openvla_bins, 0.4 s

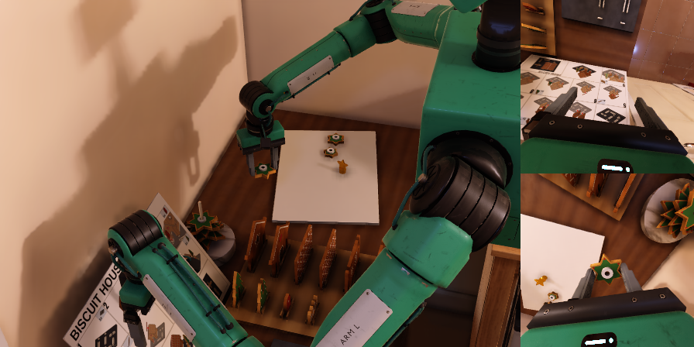R 7 -16 1859, 6 77 64, -94 26 -22, 49. L -198 266 1357, 6 77 64, -32 62 -72, 110. Base. Camera 1329, -6 -77 -64

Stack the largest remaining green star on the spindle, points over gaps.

71 148 85 128 138 137 103 128 128 128 128 128 128 255 128 128 128
